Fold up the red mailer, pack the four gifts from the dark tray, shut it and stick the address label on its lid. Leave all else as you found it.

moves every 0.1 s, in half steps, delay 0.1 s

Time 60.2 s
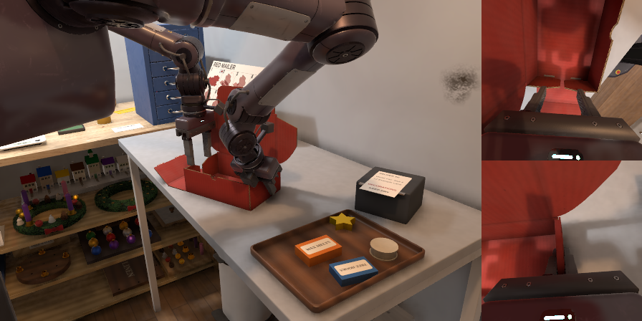C521 R514605465533583545580500440010e534503387 L467592492501600500442501419061e403485489

R494530503
hold
hold
R494524503 L498478502500502500500
R494520503 L494456503500498500460
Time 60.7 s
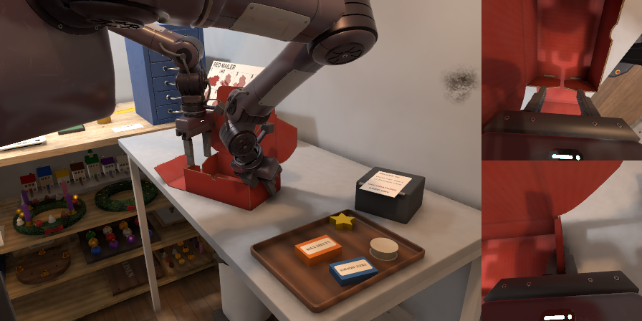C521 R514605465533583544580500440009e534503387 L467590492500600500441501419060e402485490

L476462503500466500460e471480508
L452482501500430500460e448496515
L438492505498416500500e437510515
Re493504511 L435496513498414500460e437512513
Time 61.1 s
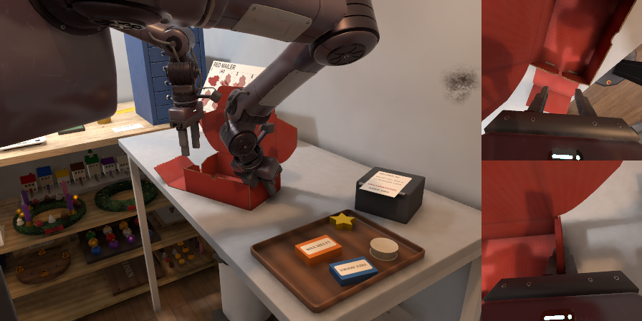C521 R514605465533583544580500440009e534503386 L458584492500600501480501402038e391483492

L436506535500414500462
L437512557500416500500
L437516567498414500500
L439522567498416500500
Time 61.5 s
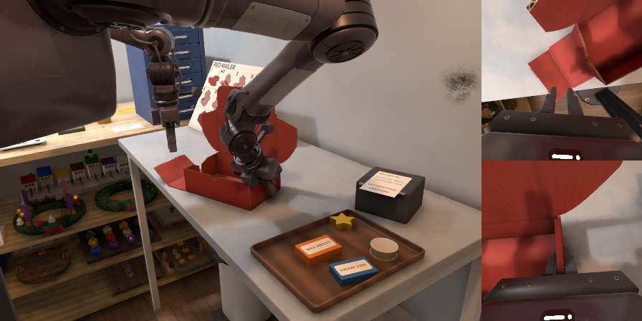C521 R514605465533583544580500440009e534502387 L444586503500600500545500411009e377487493

L451548567498424498500e471528498
L466574563495436495500e492536497
L481580539495462497500
L494570513500488498500
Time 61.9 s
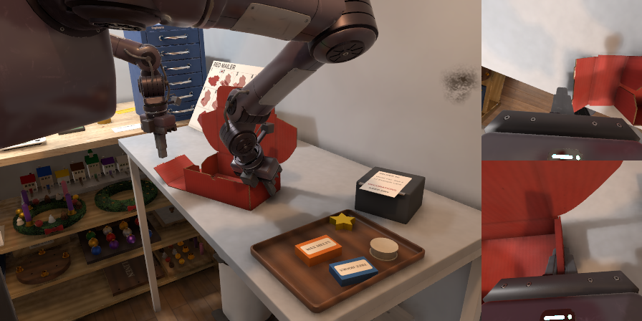C521 R514605465533583544581500441009e534502387 L436600515503600498580496440000e374494493

R496520503502500500500 L502542500
R496520501 L502514498
L502500500
hold
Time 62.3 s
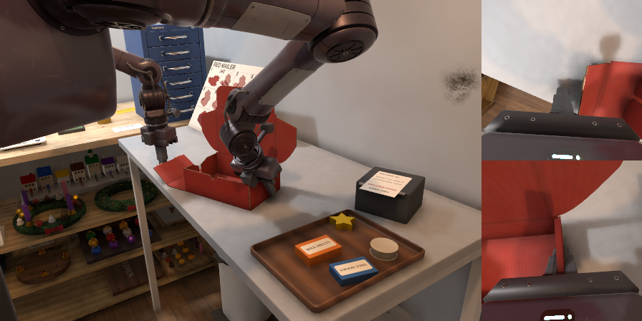C521 R514605465533583544581500441009e534502387 L436606515503600498580496441000e375497492

hold
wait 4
L527502476488498486500
L554506452478498469500
L560508449475498465500
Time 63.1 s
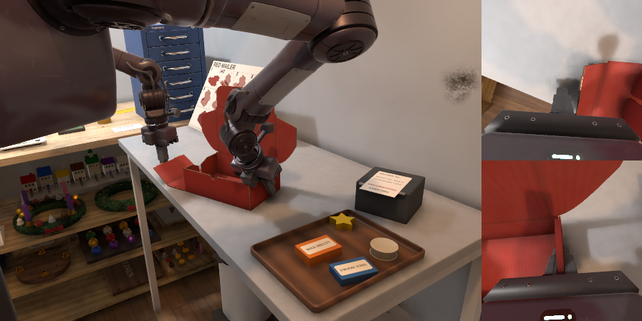C521 R514605465533583544581500441009e534502387 L440606512511599492580487442000e373499492

L557504458476500469500
L541498472483500478500e497510496
L522490483493500491540
L514472488500500500540
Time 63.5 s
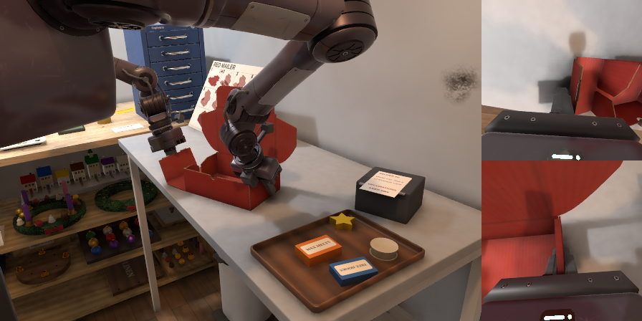C521 R514605465533583544581500441009e534502387 L450606504530593479575463446000e371502491

L516456488505500505540
L524446483512502514540
L535446475517502520540
L541452472523500521528
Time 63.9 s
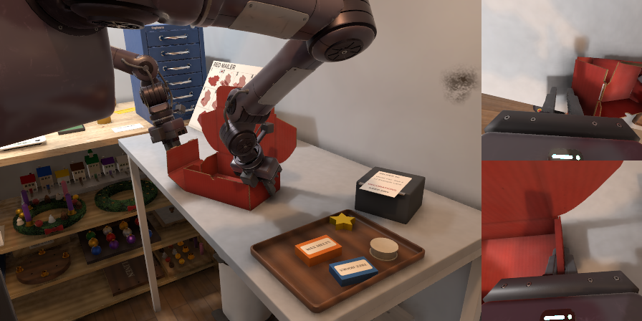C521 R514605465533583544581500441009e534502387 L452595503522596485578473444035e374496493

L537458479529500518500
L533462487536498511500e547470502
L533464491543496504500
L539478487539498493500
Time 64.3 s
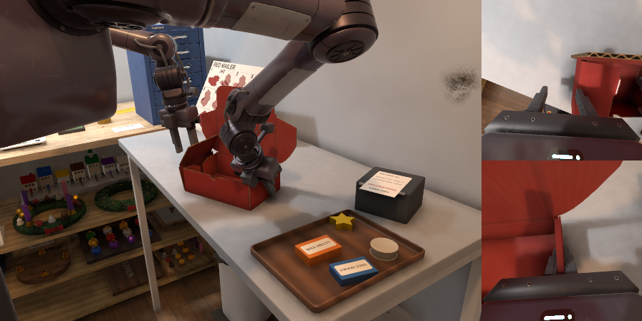C521 R514605465533583544581500441009e534502387 L460586499512599508581495441055e384490493

L546496484534500483500
L546510484531500480500
L544518486529500478500
L539524489525500478500
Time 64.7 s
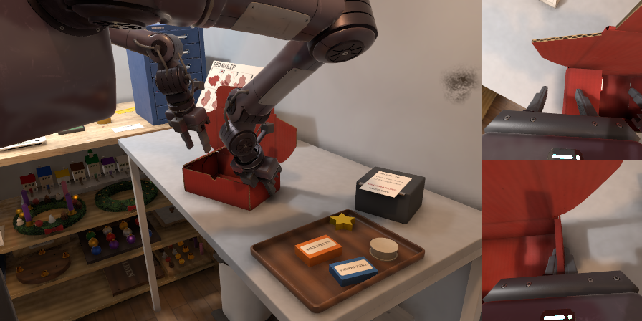C521 R514605465533583544581500441009e534502387 L469586495523591533581501441055e388493492

L527528492524500481500
L518530496514500488500e515518494
L508534497504500497495e516512496
L502532500500500500500
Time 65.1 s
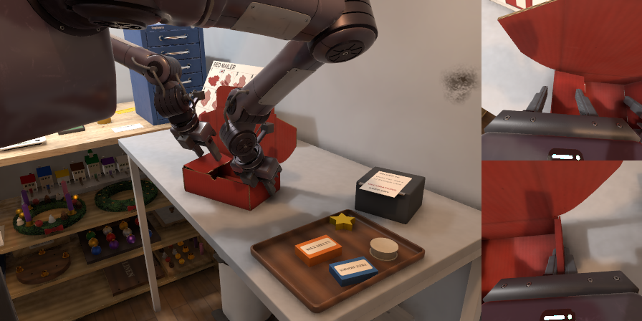C521 R514605465533583544581500441009e534502387 L475591494533583546581500441055e391497491

L498530500500500500488
L495528505
L493524507
L489522508500500500497
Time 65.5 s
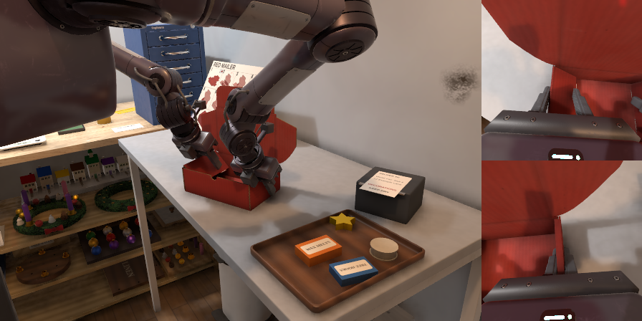C521 R514605465533583544581500441009e534502387 L475598494533583546581500441044e392500491

L485518510
L485516510
L489512510500500500467
L493510507
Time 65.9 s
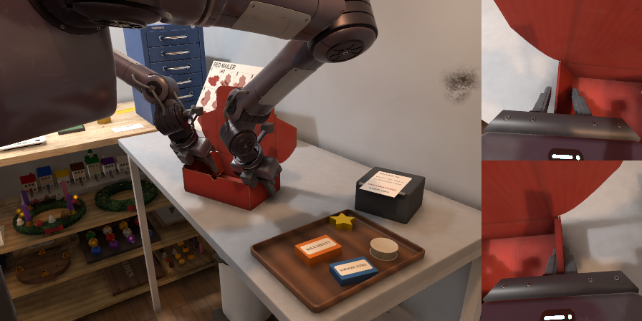C521 R514605465533583545581500441009e534502388 L473601495534582546581499441035e390501491

L491506507500500502500
hold
hold
L502512498
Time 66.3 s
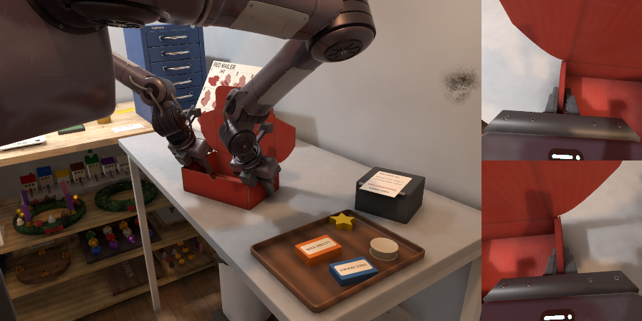C521 R513605466532583545581500441009e534502388 L471602496533582546581500441012e389501491

L502520498500500500496e514506496
L504530497
L504538497498500502497
L503536495
